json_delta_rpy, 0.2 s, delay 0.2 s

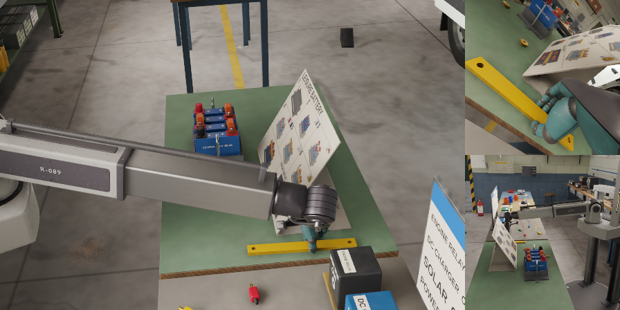R 707 -356 16, 8 -4 -100, 43 90 0, 26, tips 15 26 122, 24 68 123, 6 67 123, -8 31 78, -18 32 70. Base. Camera 81 -1218 949, 38 76 -54, 88 -47 -5

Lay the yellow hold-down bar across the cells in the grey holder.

{"arm": {"position": {"x": -0.7, "y": 0.0, "z": -0.3}, "grip": 0.11, "thumb": {"thumb_x": 1.0, "thumb_y": 11.4, "thumb_z": -2.8}, "index": {"index_x": -0.9, "index_y": -1.1, "index_z": -0.3}, "middle": {"middle_x": -1.0, "middle_y": -7.6, "middle_z": -1.8}, "ring": {"ring_x": 0.0, "ring_y": -0.4, "ring_z": -2.2}, "little": {"little_x": 0.4, "little_y": 0.2, "little_z": -1.7}}}
